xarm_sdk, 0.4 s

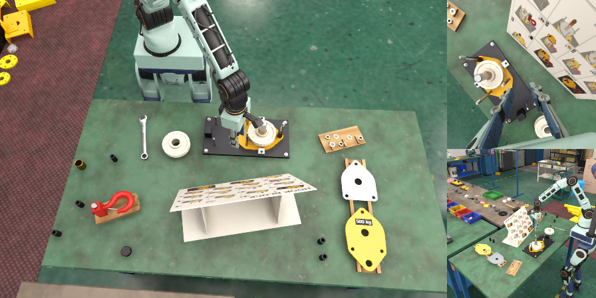R 418 314 170, 1 7 -100, 94 -35 -1, 42. Base. Camera 919 313 1096, -44 -4 -90, -6 100 -2
arm.set_servo_cartesian([417.9, 314.4, 170.4, -179.5, -3.9, 69.8])
arm.set_gripper_position(260)
base.move(0.0, 0.0, 0.0)

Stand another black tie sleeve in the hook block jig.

arm.set_servo_cartesian([466.6, 223.5, 166.8, -179.6, -6.1, 55.3])
